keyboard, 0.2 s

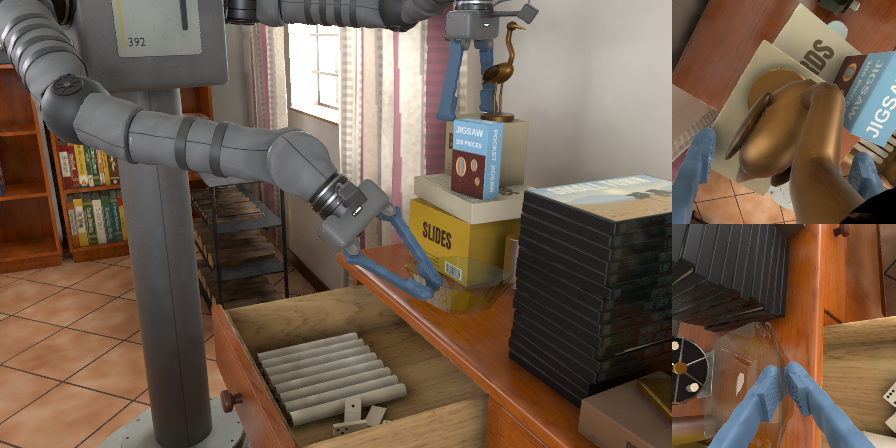R 119 331 732, 71 66 -23, -67 54 -51, 4. L 229 133 1036, 0 100 0, -69 0 -73, 124. Camera 1138, -1 31 95, 100 2 0

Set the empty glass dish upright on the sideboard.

R> d9 f15 w6 i2 e2 l4 x4
